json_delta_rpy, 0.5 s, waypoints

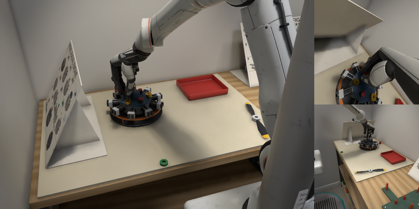R 708 218 115, 5 2 -100, 89 45 5, 7, tips 21 50 177, 34 78 178, 9 80 178, -14 60 79, -31 60 72. Base. Camera -248 370 628, 82 -24 -52, -29 -96 -2

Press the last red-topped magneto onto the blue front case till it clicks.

{"arm": {"position": {"x": 1.8, "y": 2.7, "z": -1.6}, "rotation": {"roll": 0.0, "pitch": 0.1, "yaw": 0.0}, "grip": 0.00, "thumb": {"thumb_x": 1.3, "thumb_y": 13.0, "thumb_z": -4.2}, "index": {"index_x": -1.6, "index_y": -6.4, "index_z": -3.0}, "middle": {"middle_x": -0.5, "middle_y": -4.8, "middle_z": -1.9}, "ring": {"ring_x": -0.2, "ring_y": 0.3, "ring_z": -0.2}, "little": {"little_x": 0.5, "little_y": 0.0, "little_z": -0.2}}, "base": {"forward": -0.1, "left": -0.2, "turn_left": 0.0}}
